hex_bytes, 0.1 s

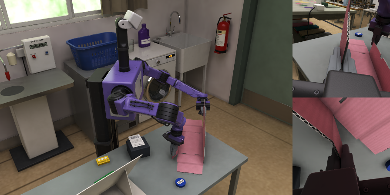R 133 1042 1180, -14 97 -20, 75 -3 -66, 6. L 363 941 1449, -13 4 -99, -99 6 13, 6. Base. Camera 1889, -1 49 87, 100 3 0

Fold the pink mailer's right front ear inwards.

80480C7FB7F38037CBFEC800800800800800800F42800800800
